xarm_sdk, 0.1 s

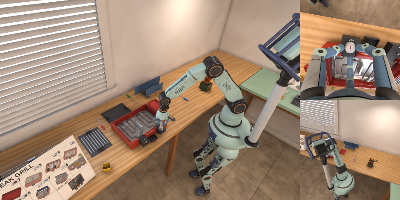R 497 -20 107, -1 0 -100, 97 23 -1, 35, tips 0 -25 146, 22 12 146, -22 13 146. Base. Camera 747 867 1103, -13 -76 -64, -99 14 4
arm.set_servo_cartesian([497.1, -19.9, 106.9, -179.7, -0.1, 103.3])
arm.set_gripper_position(207)
arm.move_thumb(0.0, -25.3, 146.3)
arm.move_index(21.8, 12.4, 146.0)
arm.move_middle(-22.1, 12.8, 146.1)
base.move(0.0, 0.0, 0.0)

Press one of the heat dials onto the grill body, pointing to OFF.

arm.set_servo_cartesian([496.8, -18.8, 106.4, -179.5, -0.1, 103.3])
arm.set_gripper_position(167)
arm.move_thumb(0.0, -22.1, 146.3)
arm.move_index(19.2, 11.5, 146.0)
arm.move_middle(-19.5, 11.0, 146.1)
base.move(-0.3, 0.0, 0.0)
